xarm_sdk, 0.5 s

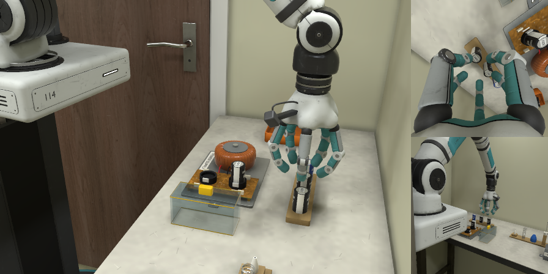R 625 110 106, -1 1 -100, -16 99 1, 53, tips 0 -34 147, 32 -10 147, 20 28 147, -20 28 146, -33 -10 146. Base. Camera 759 -589 473, -40 82 -41, 90 44 0
arm.set_servo_cartesian([625.0, 110.0, 105.9, 179.6, -0.4, -171.0])
arm.set_gripper_position(283)
arm.move_thumb(0.0, -34.0, 146.6)
arm.move_index(32.2, -10.4, 146.6)
arm.move_middle(20.4, 27.7, 146.9)
arm.move_ring(-20.3, 27.8, 146.4)
arm.move_little(-32.6, -10.5, 146.4)
base.move(0.0, 0.0, 0.0)

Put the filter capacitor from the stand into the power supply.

arm.set_servo_cartesian([628.8, 99.3, 94.3, 180.3, 0.2, -170.0])
arm.set_gripper_position(284)
arm.move_thumb(0.0, -34.0, 146.1)
arm.move_index(32.3, -10.3, 146.1)
arm.move_middle(20.5, 27.5, 146.9)
arm.move_ring(-20.9, 28.4, 146.3)
arm.move_little(-32.7, -10.8, 146.0)
base.move(-0.1, -0.1, 0.0)
